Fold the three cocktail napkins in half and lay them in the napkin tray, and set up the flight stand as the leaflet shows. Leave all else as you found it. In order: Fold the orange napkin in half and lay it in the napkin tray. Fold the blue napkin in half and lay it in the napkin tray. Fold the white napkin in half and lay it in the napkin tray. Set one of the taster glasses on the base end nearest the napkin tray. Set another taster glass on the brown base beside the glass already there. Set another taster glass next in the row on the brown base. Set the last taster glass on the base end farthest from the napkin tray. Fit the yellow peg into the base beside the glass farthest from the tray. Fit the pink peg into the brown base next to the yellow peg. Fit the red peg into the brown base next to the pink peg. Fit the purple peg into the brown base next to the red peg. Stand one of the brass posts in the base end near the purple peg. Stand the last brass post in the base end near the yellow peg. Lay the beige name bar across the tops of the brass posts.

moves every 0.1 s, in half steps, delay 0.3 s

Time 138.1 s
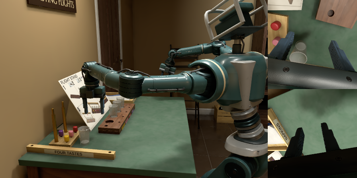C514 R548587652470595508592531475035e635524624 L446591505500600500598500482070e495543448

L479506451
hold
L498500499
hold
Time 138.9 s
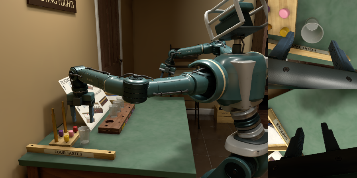C514 R548587652470595508592531475035e635524624 L439593487500600500598500482070e498545443

L498552499
L500544500
L502540501
L502526501
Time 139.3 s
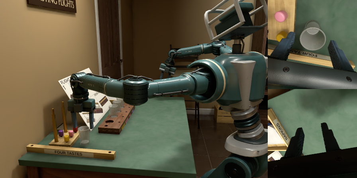C514 R548587652470595508592531475035e635524624 L439601487499600500598501481067e498546442

hold
hold
hold
L500500500500500500497
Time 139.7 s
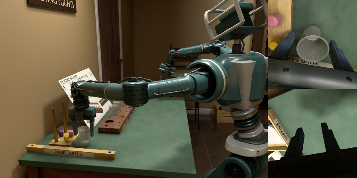C514 R548587652470595508592531475035e635524624 L439609487499600500598501481067e498547442

hold
L498500499500500500497
hold
L500500500500500500497
hold
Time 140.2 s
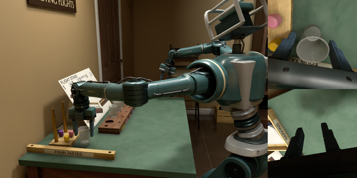C514 R548587652470595508592531475035e635524624 L439609488499600500598501481064e498547442

L500500500500500500497
hold
L500500500500500500497
hold
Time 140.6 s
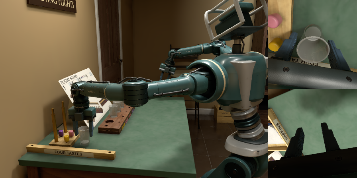C514 R548587652470595508592531475035e635524624 L439609488499600500598501481059e498547442

L500500500500500500497
hold
hold
hold
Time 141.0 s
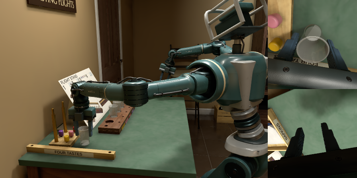C514 R548587652470595508592531475035e635524624 L439609488499600500598501481052e498547442

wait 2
L500484500
L500470500
L502460501
L503456502
L513442513
L524432527
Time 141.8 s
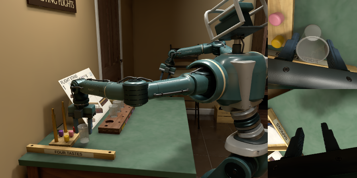C514 R548587652470595508592531475035e635524624 L439604488499600500598501481052e498547442

L535450553498500499500e496486514
L541480573e489482526
L544498584e486486529
L544500584
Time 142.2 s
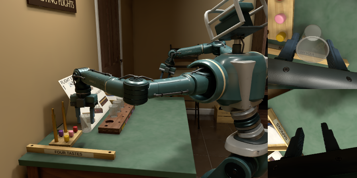C514 R548587651470595508592531475035e635524624 L443593493499600500598501481052e498545443

L544500584
L544500584501498498500
L544500584
L542502580
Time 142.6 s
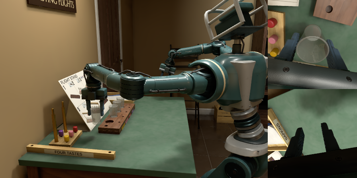C514 R548587652470595508592531475035e635524624 L451592509499600500598501481052e495543448

L530514561498500499500
L517528541
L510534530
L508532524
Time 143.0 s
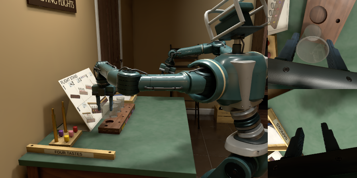C514 R548587652470595508592531475035e635524624 L460593526500600500598500482052e492542457

L507520516
hold
hold
hold
